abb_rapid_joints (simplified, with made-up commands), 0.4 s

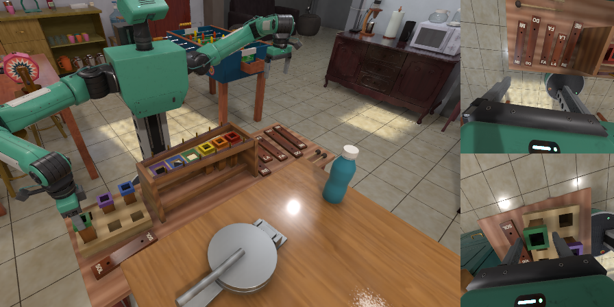R joints 82 67 -82 96 -93 90 -61, 580 -449 147, 1 0 -100, -100 1 -1, 63. L joints 6 108 16 112 115 -103 26, 410 489 380, 0 0 -100, 0 -100 0, 110. Torso joints 552. Base. Camera 1243 -332 800, -65 44 -62, 55 83 2
T_ROB_R: MoveAbsJ [82.5,67.2,-82.4,96.3,-92.9,90.4,-60.5], v10, fine, tool0;
T_ROB_R: g_MoveTo 62.9;
T_ROB_L: MoveAbsJ [6.0,107.7,15.6,111.5,115.0,-102.7,25.9], v10, fine, tool0;
T_ROB_L: g_MoveTo 110.0;
Set_torso [552.0];
Set_base [0.0,0.0,0.0];

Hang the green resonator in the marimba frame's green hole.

T_ROB_R: MoveAbsJ [81.3,66.9,-82.7,96.0,-93.6,89.1,-60.6], v40, fine, tool0;
T_ROB_R: g_MoveTo 41.9;
Set_base [0.0,0.1,0.0];
